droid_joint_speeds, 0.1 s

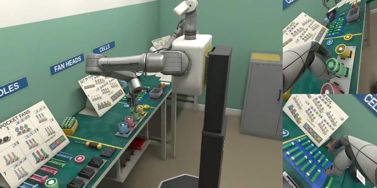R joints 75 92 -119 107 30 -7 68, 574 -499 168, 0 0 -100, 96 26 1, 56, tips 13 15 134, 25 87 136, 7 87 136, -11 43 71. L joints 85 29 -104 117 -150 52 -93, 434 -47 97, 0 0 -100, -70 72 0, 45, tips 14 -20 134, 27 -81 135, 6 -81 135, -11 -47 60. Torso joints 821. Base. Camera -234 1318 863, 37 -84 -40, -92 -39 -4

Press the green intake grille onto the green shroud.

[0.00, 0.00, 0.00, 0.00, 0.00, 0.00, 0.00, 0.46, 0.000, 0.000, 0.000, 0.000, 0.000, 0.000, 0.000, 0.000, 0.000, 0.000, 0.000, 0.000, -0.03, -0.02, 0.00, -0.02, -0.03, 0.01, 0.00, 0.71, 0.000, 0.000, 0.000, 0.000, 0.000, 0.000, 0.000, 0.000, 0.000, 0.000, 0.000, 0.000, -0.001, 0.000, 0.000, 0.00]
